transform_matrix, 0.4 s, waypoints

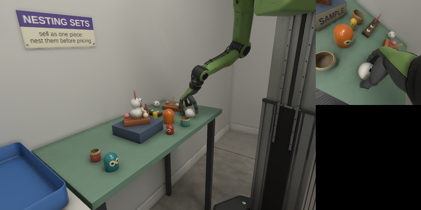R 239 -330 29, -13 22 -97, 50 -82 -26, 71, tips 15 3 125, 24 89 125, 6 90 125, -10 40 66. Base. Camera 732 515 376, -33 -90 -29, -93 36 -5
matrix: 0.853 0.505 -0.133 0.239 0.522 -0.824 0.221 -0.330 0.002 -0.258 -0.966 0.029; gripper: 0.071; thumb: 0.015 0.003 0.125; index: 0.024 0.089 0.125; middle: 0.006 0.090 0.125; ring: -0.010 0.040 0.066
base: 0.000 0.000 0.000

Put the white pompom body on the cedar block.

matrix: 0.853 0.504 -0.133 0.238 0.522 -0.824 0.220 -0.330 0.001 -0.257 -0.967 0.029; gripper: 0.057; thumb: 0.015 0.008 0.125; index: 0.024 0.079 0.125; middle: 0.006 0.081 0.125
